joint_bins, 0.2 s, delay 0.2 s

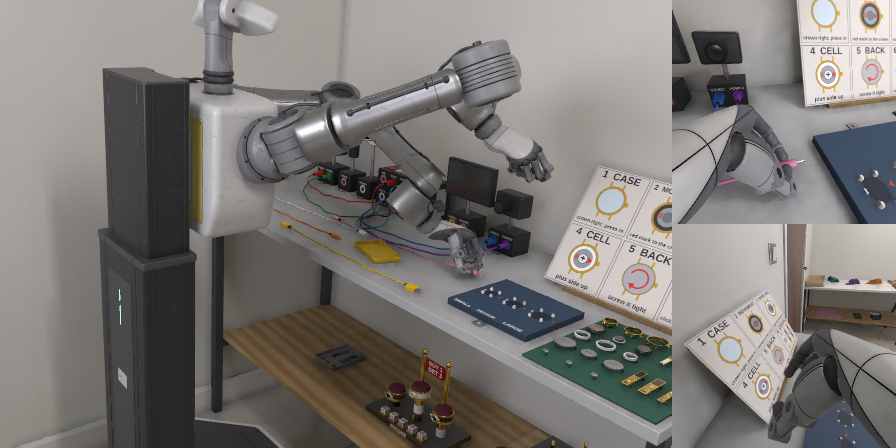R joints 113 79 -106 108 -116 87 -28, 641 -400 256, 58 0 -82, 0 -100 0, 22, tips 15 24 122, 17 77 124, 7 47 80, -11 44 71. L joints 98 -1 -96 74 -136 49 -44, 552 -339 18, 2 -58 -81, -100 -3 0, 0, tips 18 -40 122, 19 -61 123, 7 -47 72, -11 -44 64. Torso joints 635. Base. Camera -718 -1358 655, 60 73 -32, 78 -62 6

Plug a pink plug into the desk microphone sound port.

128 128 128 128 128 128 128 54 128 128 128 128 128 128 128 128 128 128 128 128 128 128 128 128 128 128 128 0 128 128 128 128 128 128 128 127 128 128 128 128 128 128 128 128
